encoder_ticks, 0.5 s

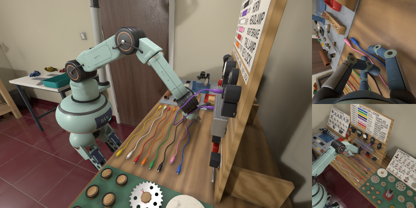R joints 1 53 79 -120 -57 -130, 577 167 844, 4 72 -69, -5 -69 -72, 28, tips 0 28 103, 17 9 146, -17 10 146. Torso joints 268. Base. Camera 658 -554 1305, -35 80 -48, 92 38 -4
2064,2650,2952,682,1399,567,28,0,28,103,17,9,146,-17,10,146,268,0,0,2048

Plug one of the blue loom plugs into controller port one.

2037,2652,2955,696,1419,574,28,0,28,102,17,9,146,-16,10,146,268,0,0,2048
